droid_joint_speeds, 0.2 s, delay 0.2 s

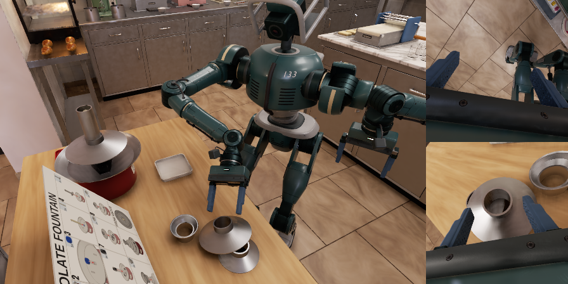R joints 88 13 -102 95 -156 58 103, 579 80 79, 80 34 -50, 24 -94 -25, 76. L joints 147 93 -124 133 -76 108 -137, 279 359 151, 0 0 -100, 0 -100 0, 110. Torso joints 289. Base. Camera 1003 349 668, -66 -47 -58, -56 83 -2

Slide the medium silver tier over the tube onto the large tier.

[-0.07, -0.10, 0.00, -0.28, 0.00, -0.15, -0.06, 0.31, 0.00, 0.00, 0.00, 0.00, 0.00, 0.00, 0.00, 0.00, 0.000, 0.000, 0.000, 0.00]
